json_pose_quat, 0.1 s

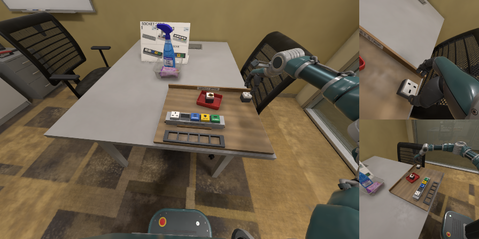R 707 -367 101, 0 1 -100, 100 -2 0, 58, tips 15 10 125, 24 83 126, 6 83 125, -10 40 66, -21 39 60. Camera 131 -2 492, 65 3 -76, 4 -100 0
{"arm": {"position": [0.707, -0.367, 0.101], "rotation": [0.003, -0.714, -0.700, -0.005], "gripper": 0.058, "thumb": [0.015, 0.010, 0.125], "index": [0.024, 0.083, 0.126], "middle": [0.006, 0.083, 0.125], "ring": [-0.010, 0.040, 0.066], "little": [-0.021, 0.039, 0.060]}}

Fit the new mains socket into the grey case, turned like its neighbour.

{"arm": {"position": [0.705, -0.368, 0.095], "rotation": [0.004, -0.713, -0.702, -0.005], "gripper": 0.059}}
